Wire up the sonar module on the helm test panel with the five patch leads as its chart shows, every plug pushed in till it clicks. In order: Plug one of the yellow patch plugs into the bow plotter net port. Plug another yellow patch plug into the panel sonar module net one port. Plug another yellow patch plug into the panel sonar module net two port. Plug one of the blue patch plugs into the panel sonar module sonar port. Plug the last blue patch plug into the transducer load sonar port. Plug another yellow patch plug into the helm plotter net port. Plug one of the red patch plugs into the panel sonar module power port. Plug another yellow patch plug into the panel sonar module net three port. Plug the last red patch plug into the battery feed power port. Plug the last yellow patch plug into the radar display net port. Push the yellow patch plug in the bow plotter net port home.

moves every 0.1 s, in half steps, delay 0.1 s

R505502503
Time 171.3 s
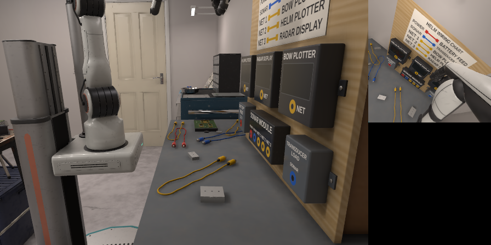C514 R505464410501600499600499506136t521484675i530648677m506649678r482650673l460647646e422445479

B495501500
R504504499 B484505500
B469510500
B457514500
B450516500
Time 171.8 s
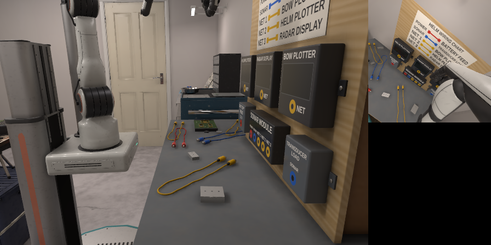C514 R495464413501600500600499506136t521484675i530648677m506649678r482650673l460647646e415445481

B449517500
B453515500
B464511500
B478507500
hold
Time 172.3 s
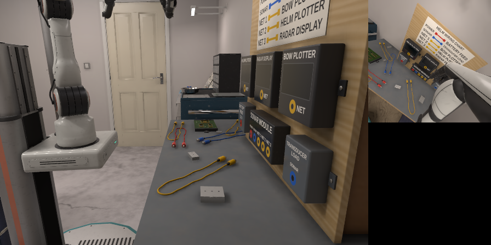C514 R471464420502600499600498506136t521484675i530648677m506649678r482650673l460647646e390445488

hold
hold
hold
hold
hold
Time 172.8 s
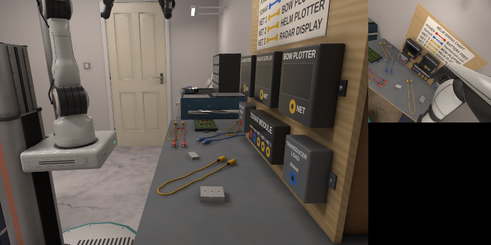C514 R471464419501600499600499506136t521484675i530648677m506649678r482650673l460647646e388445488

hold
R505502503500500500500
Ri499500500m500495500r500499500
Ri496500500m500466495r500478502l501493503
R504504499i494500500m501428470r500439488l503462509
Ri493500499m502428443r503414448l509419487
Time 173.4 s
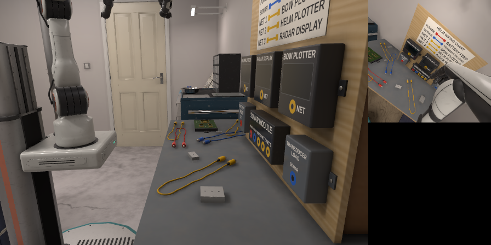C514 R471464420502600499600498506130t521485675i527648677m506624675r482634674l461641649e388445489

Rm503457441r503436427l509419448
Rm502485465l505454435
Rm501496488r501497477l501491459
Rm500498493l501503483
R506506501t500501500i499500500r501501493l501502494
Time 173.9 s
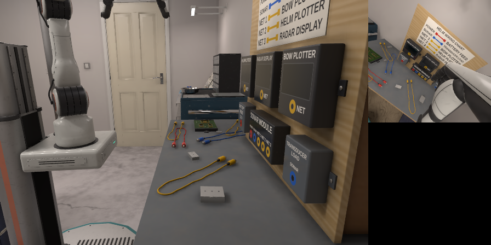C514 R471464420502600499600498506097t521484675i522643678m509562611r485556600l469554590e388445489

R524528509488498501500t500507501i500494500r500501494l501501496
R548558523473496500500t500512501i500490500
R562574534465496497500t500515501i500489500
R564578533460496496500t500513500i500490499
R562576530462496494500t500513500i500489500
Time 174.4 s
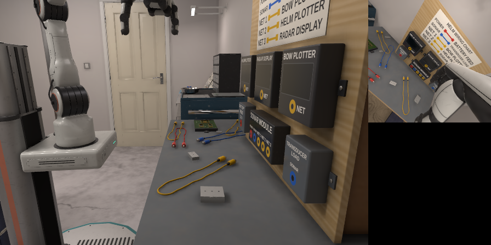C514 R481476424503598480600499508076t522499677i521631678m508562606r486557594l470555585e381446494

R561576528461494492500t500513500i500489500
R558576524463492489500t500513500i500487499
R556578523465492487500t500511500i500488495
R556582523464490485500t500509496i501488486
R554582521464486485500t500509489i502488480
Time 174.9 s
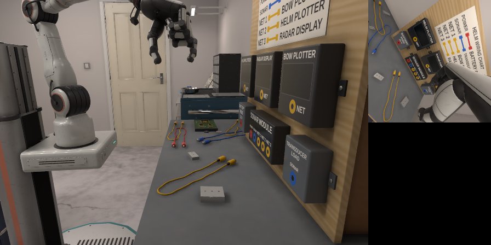C514 R497495430511585449599495514046t522519676i521610674m508562606r486557594l470555585e369448494

R552582524468482486500t501510483i502490485
R553582528472478485500t500505487i501490493
R538556523483482489500t500503491i501492499
R517526515t501507494
Rt502511496
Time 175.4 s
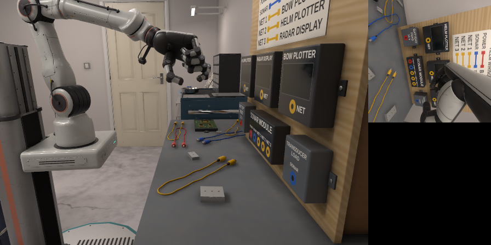C514 R508512434528570434595490530026t522530658i524594657m508562606r486557594l470555585e368448491

Rt500500501i500498499
Rt500502500i501493497m500500497r500501497l500500498
Rt501503499i500499500m501500500r500501500l501500500
R505506505t501504497i500499500l501500500
R507508505t501509496i501495498m500500498r500500498l500501498
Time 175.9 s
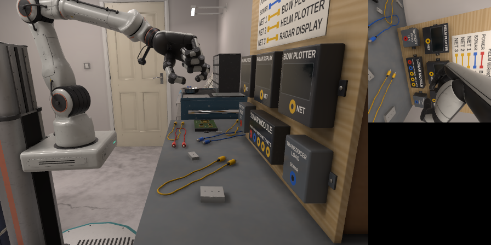C514 R508512434529570434595490530016t524539655i525590656m509562604r486557593l470555584e368448491

Rt500501500i500499500m499500500r500499500l500500501
R507506503t500504499i500497499m500500498r500500498l500500499
Rt500498502i499505502m500500502r500500502l500499502
Rt500499501l500500501
hold
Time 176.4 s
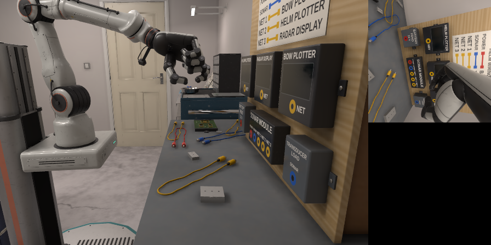C514 R509512434529570434595490530012t524543654i525590656m509561604r486557593l470555584e368448491

R509500502498500498500
R516494499492498493500
R526486497488494490500
R535478499485490487500
R544474507482486483500
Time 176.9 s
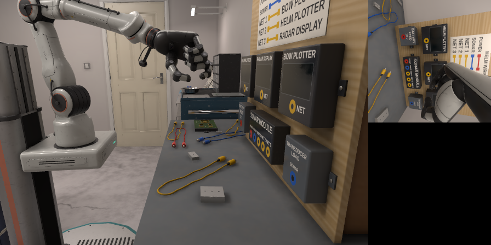C514 R512509433535564431593487534014t524542655i524592656m509561605r486557594l470555585e369448491

R549476518482480481500
R547480531482476483500
R543486540485472485500
R537496547488472490500
R529508549491474494500
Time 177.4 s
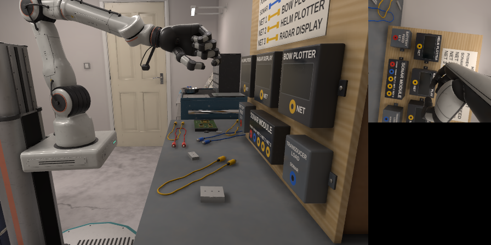C514 R523499438557546432581480555014t524542655i524592656m509561605r486557594l470555585e370448491

R521512541495478497500
R514512526498484498500
R509512512
hold
hold
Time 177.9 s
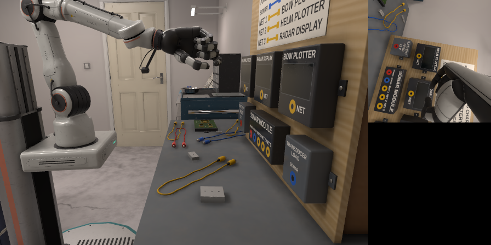C514 R526499445567542439572482567014t524542655i524592656m509561605r486557594l470555585e371448491

R513526493497486503500
R520548488495472505500
R521560485496466509500
R519556486496466511500
R516552486499466513500
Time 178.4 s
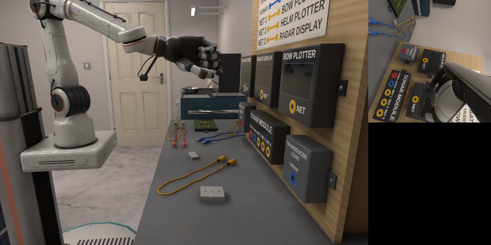C514 R529508444576544452558487580014t524542655i524592656m509561605r486557594l470555585e380446490

R515550485499468515500
R513546483499468515500
R513544483499466515500
R513544483499466516500
R513542483499468516500
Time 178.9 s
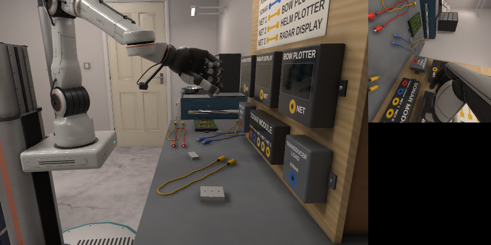C514 R532521442582553476531495595014t524542655i524592656m509561605r486557594l470555585e398445480

R513542483499468515500
R513542483499468515500
R513542483499468515500
R513542483497468515500
R513542483497468515500
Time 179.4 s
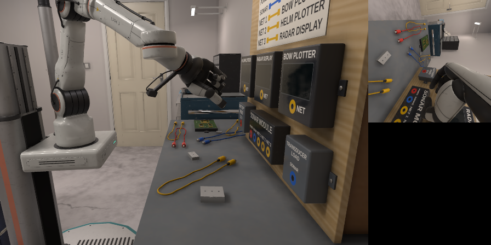C514 R534532439577563500501500600014t524542655i524592656m509561605r486557594l470555585e416450465

R513542485499468515500
R513544485499468515500
R514544487497468515500
R514544489497468515500
R514544489495468515500
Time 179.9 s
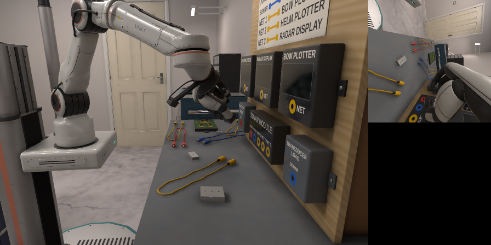C514 R536544436565573520470501595014t524542655i524592656m509561605r486557594l470555585e433462452

R516548488495468515500
R518548490495468513500
R522552489494468511500
R525554491492470512500
R525552495493478508500
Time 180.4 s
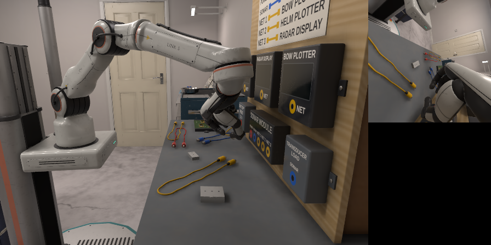C514 R538557433546582533442500581014t524542655i524592656m509561605r486557594l470555585e450481444

R522544497495486503500
R514526499
R510512498498498500500
R508504498
hold
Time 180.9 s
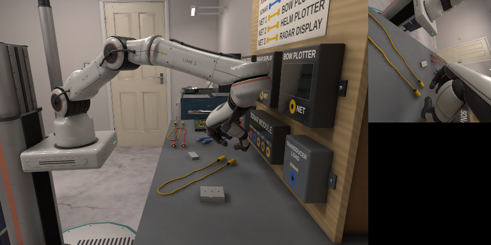C514 R540565433540585535434501575014t524542655i524592656m509561605r486557594l470555585e458493442

R506502499
hold
hold
hold
R508516498508500490500
R508528500518498480500
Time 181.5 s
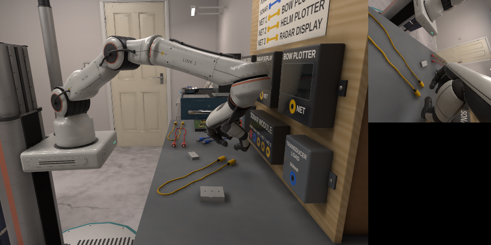C514 R540565433541584535434501575014t524542655i524592656m509561605r486557594l470555585e458493442

R506534499523498475500
R506532499523498475500
R506534499521498475500
R506534501520498477500
R504534501513500485500
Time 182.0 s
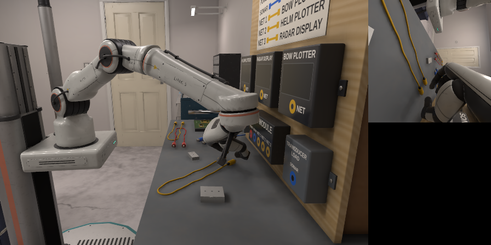C514 R542572434556566551433500574014t524542655i524592656m509561605r486557594l470555585e456496437

R506532499
R507520496
R509512492500502502500
R512504487500508500500
R513506485498512500500
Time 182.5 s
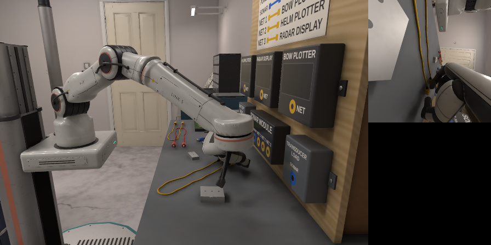C514 R543578434560558554433500574014t524542655i524592657m509561605r486557594l470555585e457500434

R513506485498514500500
R515508485498514500500i500499500
R515510485500514500500
R513512485500512500500
R510512490
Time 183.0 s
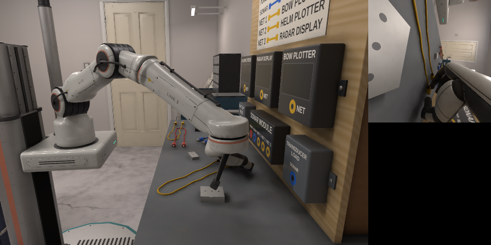C514 R546578430566559547443500582014t524541655i524592657m509561605r486557594l470555585e455499433

hold
hold
hold
hold
hold
R506502499
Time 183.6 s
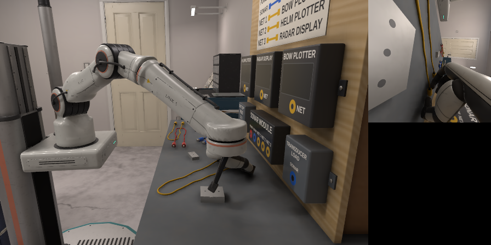C514 R547580429568559545445500583014t524542655i524592657m509561605r486557594l470555585e455499433

hold
hold
hold
hold
R504502501500502500500t500505500i500495500
hold
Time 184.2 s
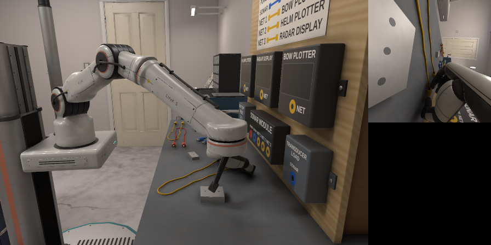C514 R547579429568559545445500583014t524542655i524592657m509561605r486557594l470555585e455499433

R504502499i501495500
Rt500502500i501495500
Rt500502500i501495500
Rt500502500i500495500
Rt500503500i500494500
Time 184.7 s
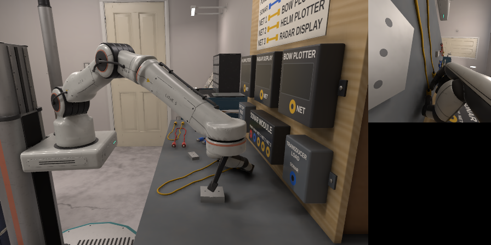C514 R547579429568559544446500584004t524547655i526584657m509561605r486557594l470555585e455498433

Rt500504500i500498500
Rt501503498i501496497r500500499l501500499
Rt501510495i502489494m500500497r500500496l501501497
Rt502516491i503483489m500500495l501500496
Rt502518491i503482490r500500496l501501496
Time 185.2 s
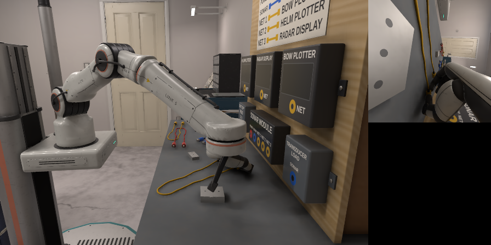C514 R547579429568559544446500584001t524549654i526581656m509561604r486557592l470556584e455498433

R504480499t503520491i504481490m500500495r500500496l501501496
R504440499m500500496r500500496
R504408499m500500496r500501496l500501497
R504402499m500500496r500501496l500501497
R501406494500500500500t502520489m500500496r500501496l500501497
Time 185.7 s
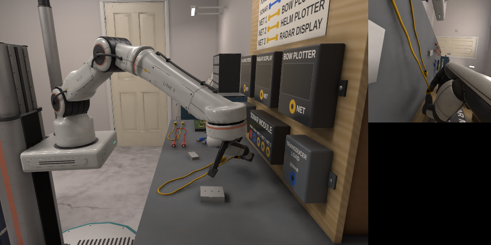C514 R547567429568559544446500584000t525549655i526580657m509562597r486557586l470557578e452493435

R491408488498504500500m500500496r499501496l500501497
R480414474496508501500i504482489m500501496l500501497
R469424460496514501500r499502498
R468430445494518499500
R473432438490522500500m500502499r500502499
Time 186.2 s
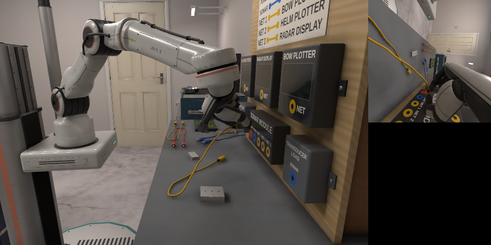C514 R542543423571560537452503588001t524549655i526580657m509562590r486559581l469559573e444480437

R482436436487524499500
R490438433485524499500
R495440429485526497500
R497440427483528497500
R497442427483530497500
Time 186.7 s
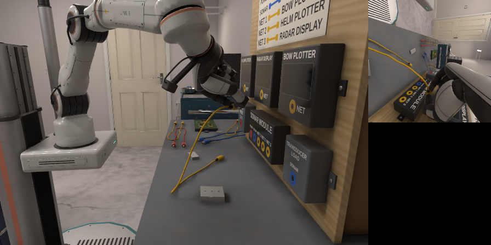C514 R538525403578561514473513595001t524549655i526580657m509564589r486560580l469559573e434471439

R499440427483530495500
R505446427483530495500
R518454429483528495500
R532474446487522497500
R540496469491514498500
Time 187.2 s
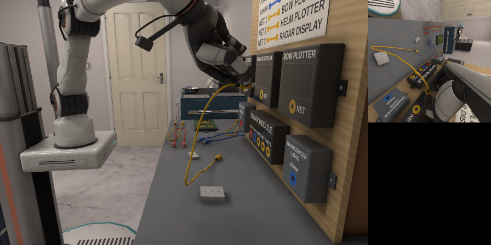C514 R538510382580559484499528596001t524549655i526580657m509564589r486560580l469559573e429467440

R539512490
R526510499
hold
hold
R504502499
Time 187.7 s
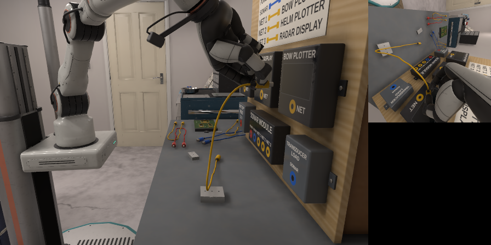C514 R545510378579557478505531595001t524549655i526580657m509564589r486560580l469559573e432470438

hold
hold
hold
R504500501
hold
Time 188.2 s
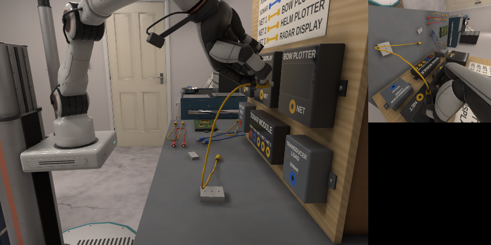C514 R545510378579557477505531595001t524549655i526580657m509564589r486560580l469559573e432470438

R510506500
R520514500
R522518499
R515512501
hold
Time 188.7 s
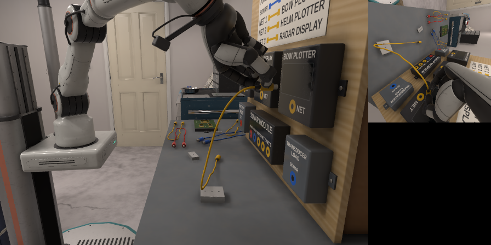C514 R548512378579557477505531595001t524549655i526580657m509564589r486560580l469559573e434472437

hold
hold
hold
hold
hold
